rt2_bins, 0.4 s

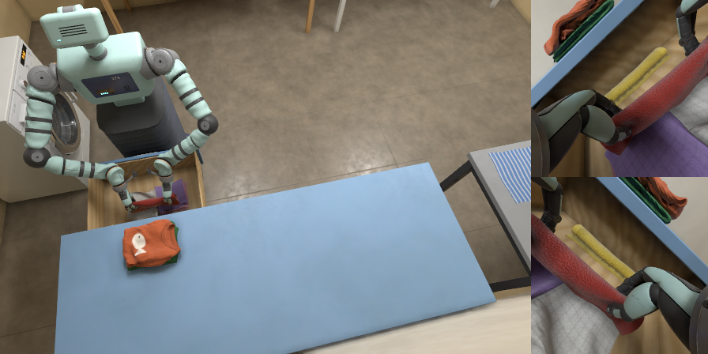R 466 -78 678, 5 12 -99, 100 -1 5, 7, tips 13 28 104, 17 47 105, 4 48 105. L 466 83 678, 5 -12 -99, -100 0 -5, 8, tips 12 -29 104, 17 -49 105, 3 -49 105. Base. Camera 1129 417 2147, -42 10 -90, 22 98 0

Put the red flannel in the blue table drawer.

0 152 128 118 128 126 128 255 128 128 128 128 128 128 128 128 128 152 128 117 128 125 128 255 128 128 128 128 128 128 128 128 128 128 128 128
